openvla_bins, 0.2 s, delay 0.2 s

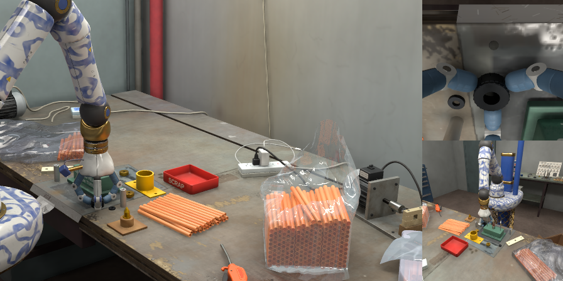R -289 166 1739, -3 95 32, -18 -32 93, 31, tips 0 -25 132, 21 10 132, -20 12 132. Base. Camera 718, 2 -95 -32

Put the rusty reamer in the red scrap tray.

128 128 128 128 128 128 72 128 128 128 128 128 128 128 128 128 128 128 128
